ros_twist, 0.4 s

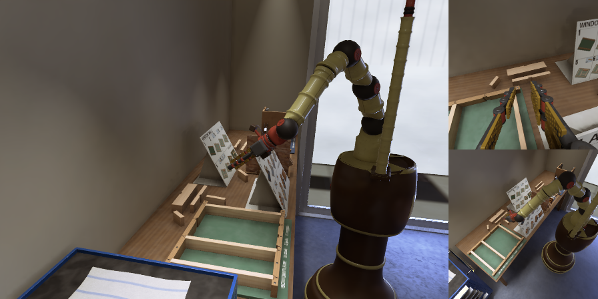R 522 575 1042, 76 4 -65, 5 -100 -1, 34. Base. Camera -26 1722 1506, 44 -85 -30, -88 -47 2

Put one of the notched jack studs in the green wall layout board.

twist: {linear: {x: 0.142, y: -0.166, z: 0.082}, angular: {x: -0.01, y: 0.01, z: -0.28}}
gripper: {position: 0.034}
cmd_vel: {linear: {x: 0.000, y: 0.000}, angular: {z: 0.000}}
